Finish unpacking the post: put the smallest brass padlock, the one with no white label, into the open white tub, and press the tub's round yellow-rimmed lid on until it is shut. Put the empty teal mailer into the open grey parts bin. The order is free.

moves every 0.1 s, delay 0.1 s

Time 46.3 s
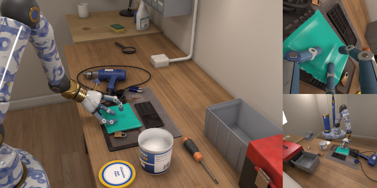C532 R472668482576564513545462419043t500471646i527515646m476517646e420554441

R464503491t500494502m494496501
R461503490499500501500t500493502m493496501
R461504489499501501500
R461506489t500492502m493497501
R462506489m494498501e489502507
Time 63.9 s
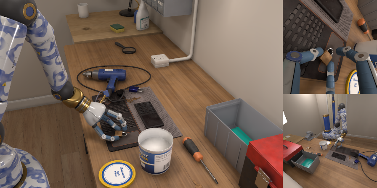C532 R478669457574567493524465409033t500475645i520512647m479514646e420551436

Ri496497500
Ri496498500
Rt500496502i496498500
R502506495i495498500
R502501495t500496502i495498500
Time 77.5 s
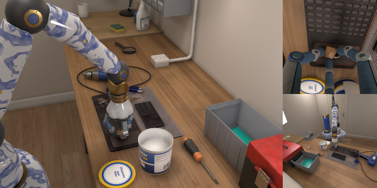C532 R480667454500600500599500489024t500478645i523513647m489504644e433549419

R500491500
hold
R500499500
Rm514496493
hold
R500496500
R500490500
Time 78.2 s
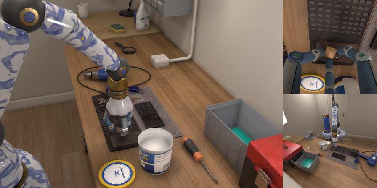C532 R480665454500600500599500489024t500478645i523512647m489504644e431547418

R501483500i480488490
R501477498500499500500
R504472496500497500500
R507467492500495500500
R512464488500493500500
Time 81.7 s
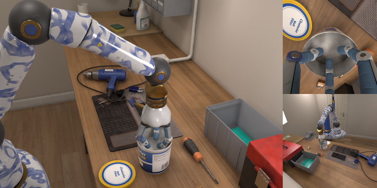C532 R510651422500600500592500538032t500474645i526513647m485508645e440550405

Rm495503501
Rm496503500
hold
Rm496502500
Ri502500500m496502501
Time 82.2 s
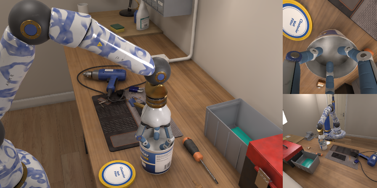C532 R510651422500600500592500538037t500474646i524514646m478513645e440550405

R500499500t500499500e501500496
R500492500m496502502
R500483500t500495501i506502501m493503502
R498474500t500490501i509505501m491505501
R495471498t500486501i512507500m489506500
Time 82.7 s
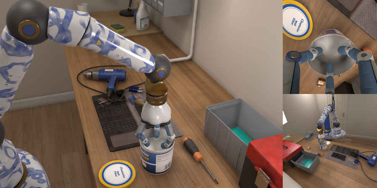C532 R510648423500600500592499538043t500472646i526514646m474515647e439549403

R487476494t500483500i513509499m487508499
R478485491t500482500i515509500m486509500
R471493489t500482500i515510500m485509500
R469497488t500482500i516509500m484509500
R469499488t500483500i516509500m484509500
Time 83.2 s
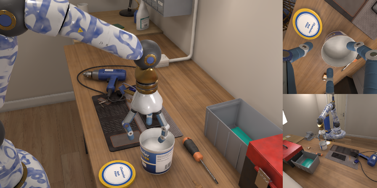C532 R501638419501600500592499538090t500447647i546526647m455526647e428543401

R469500488t500486499i513507499m486508499
R470501488
R471503488t500496500
R474509490i501501500
R479516492
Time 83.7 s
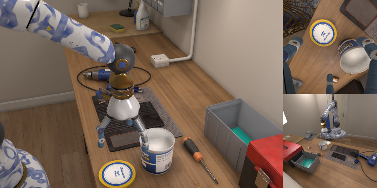C532 R485638413501600500592499538129t500427646i563536646m437536646e414538399

R487523495
R494526498
R499523500
R500518500
R500510500
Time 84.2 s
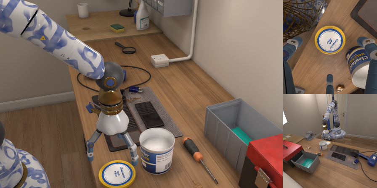C532 R479649410500600500592500538130t500427647i563536646m437537646e414538399

hold
hold
hold
R500507500t500503500i497498501m504498501
R500517500t500508501i490495502m510494502
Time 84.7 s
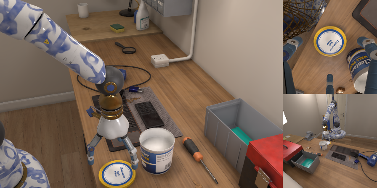C532 R479652410500600500592500538130t500427647i563536647m437537646e416539399

R501527500t500503500i496498501m504498501
R501533500t500507501i491495501m509495501
R500532500t500497499i504502499m496503499e525509500
R500528500m495503499
R500520499
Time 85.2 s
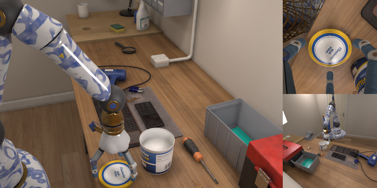C532 R479667410500600500592500538117t500432647i557533648m443533648e426542400

R500514500
R500507500
hold
Rt500508500i496498500m504497500
Rt500507500i492495500m509495500
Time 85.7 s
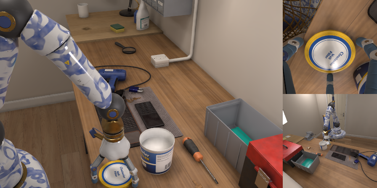C532 R480671410501600501592499538125t500429646i561535647m439535647e431544400

Ri496498500
R499502500t500498500i495497500m505497500
Ri494497500m505497500
hold
Rt500502500i495497501m505497501
Rt500509501i488493502m512493501
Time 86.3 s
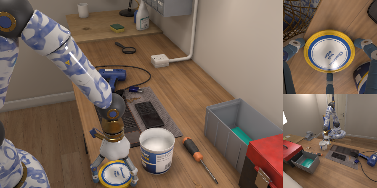C532 R480671410501600500592499538115t500433646i557533646m444532646e431544400

Rt500515501i481489501m519489501
Rt500516501i478488501m521488500
hold
Rm519489500
Ri480488500
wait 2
R500501500
R500498500
R500495500
R500492500
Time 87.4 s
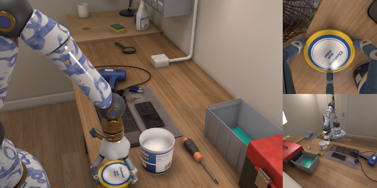C532 R480671410501600500592499538111t500435647i555531646m447530646e430544400

R500488500
R500484500
R500477500
R500470500
R500462500
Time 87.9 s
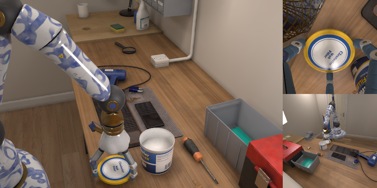C532 R480664410501600500592499538111t500435647i555531646m447530646e425542399

R500456500
R501452501
R505452502
R515456504
R526463507
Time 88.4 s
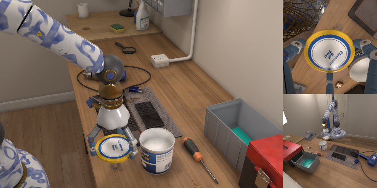C532 R480641411501600500592499538111t500435647i555531646m447530646e411538398

R536477510i481487500
R543489511
R545498512
R543501512500500500500e539515504
R537502510e534515502
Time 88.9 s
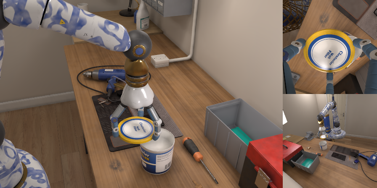C532 R498630416500600500592500538111t500435647i556531646m447530646e423541400

R531502508
R522501506
R515501505
R508500502
hold
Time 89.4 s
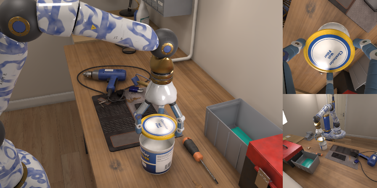C532 R513631420499600500592501538111t500434647i556531646m447530646e436547402

hold
hold
R499507502501500501500
R499514503502500502500
R498522504503500504500
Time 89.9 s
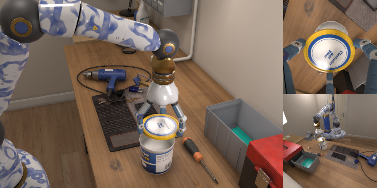C532 R513632420499600501592500538111t500434647i556531646m447530646e437548402

R497526504503500504500
R498523503502500503500
R498517502
R499510501501500500500
R499506501i480488500m517489500
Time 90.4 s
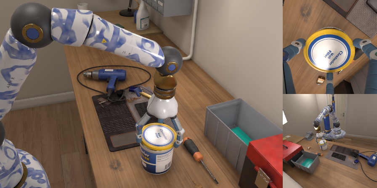C532 R512643422494600504592504538111t500434647i556531646m447530646e442551402

R498502501
R497501502
R496500503
R496500503
R497501502498500499500
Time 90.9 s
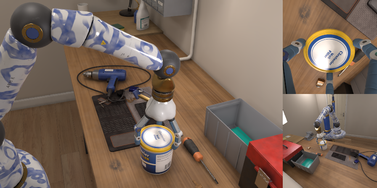C532 R511644423494600505592503538111t500434647i555531646m447530646e441550402

R499502501497500497500
R500502501497500496500
R500502501497500496500
R499503500
R500503500499500499500
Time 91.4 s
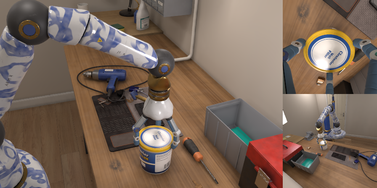C532 R510645423499600501592501538111t500434647i555531646m447530646e439549404

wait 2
Rt501512501i486491501m513492501
Rt500504501i495497501m505497501
Rt500499500i501500500m499500500
Rt500499500i501501500m499501500
Rt500499500i501501500m499501500
Rt500498500i502501500m498501500
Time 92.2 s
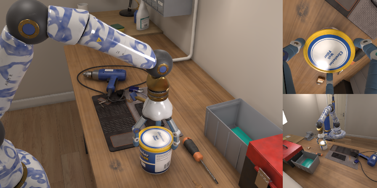C532 R510646423500600500592500538115t500432647i557532646m445531646e439549404

Rt500495500i504503500m494503500
Rt500497500m495503500
Rt500499500i502502500
Rt500502500
R499499500
R498492500m500501500
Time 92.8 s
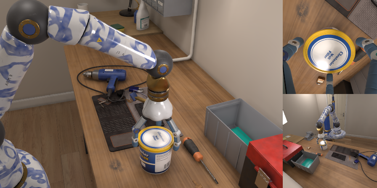C532 R510646423500600500592500538124t500430647i561535646m440534647e439549404

R498486500
R499486500i499500500
R500490500
hold
hold
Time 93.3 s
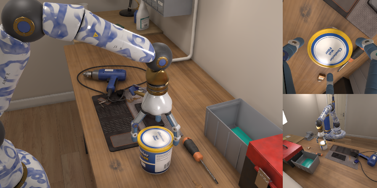C532 R510641423500600500592500538123t500430646i560535646m440535647e437548404

R500500500
Rt500506500i494496500m505497500
Rt500511500i489494500m510494500
Rt500511500i489493500m510494500
Rt500508500i495497500m504497500
Rt500505500i496498500m504497500
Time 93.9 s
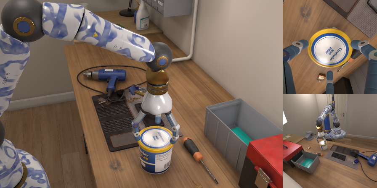C532 R510641423500600500592500538101t500441647i550529646m449529647e437548404

Rt500502500i499499500m501500500
Rt500502501i486492500m514492500
Rt500498500i499499500m502499500
Rt500499500i499500500m502499500
Rt500502500i505503500m496502500
